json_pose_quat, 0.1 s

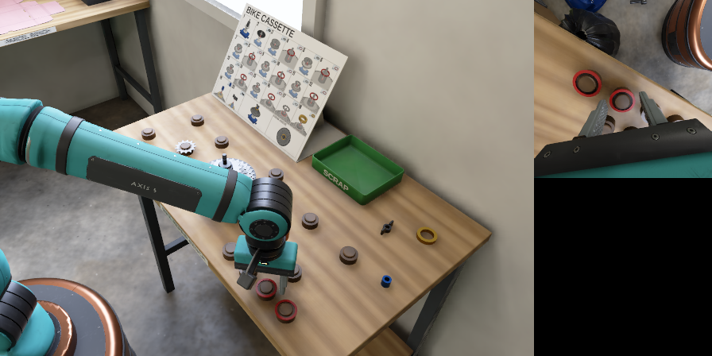R 462 -511 27, 0 0 -100, -55 84 0, 56. Base. Camera 97 -847 789, 54 49 -69, 68 -73 0
{"arm": {"position": [0.462, -0.511, 0.027], "rotation": [0.001, -0.286, 0.958, 0.001], "gripper": 0.056}, "base": [0.000, 0.000, 0.000]}

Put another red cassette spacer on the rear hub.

{"arm": {"rotation": [-0.003, -0.290, 0.957, 0.000], "gripper": 0.016}}
